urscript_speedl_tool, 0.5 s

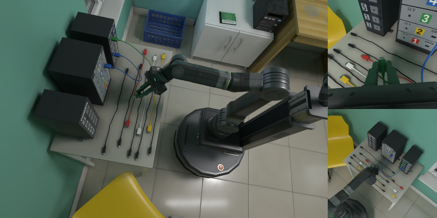R -13 848 404, -70 62 -35, -44 0 90, 17. Base. Camera 1754, 11 93 36, 99 -11 0

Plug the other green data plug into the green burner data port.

speedl(in_tool([0.085, 0.129, 0.038, -0.55, -0.01, 0.43]), a=5)
rq_move(255)
set_base([0.000, 0.000, 0.000])
